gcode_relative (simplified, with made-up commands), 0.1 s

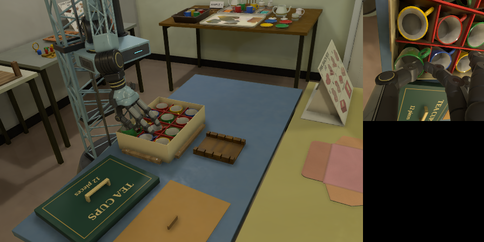R 589 -218 104, 16 7 -98, 91 39 18, 0, tips 0 -12 175, 30 98 176, 0 8 177, -30 102 174. Base. Camera 1525 -778 767, -64 56 -52, 69 72 -8

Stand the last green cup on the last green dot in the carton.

G91 G1 X0.2 Y0.1 Z-7.1
M100 (thumb) 0.0 -2.1 1.5
M100 (middle) 0.0 2.9 3.0
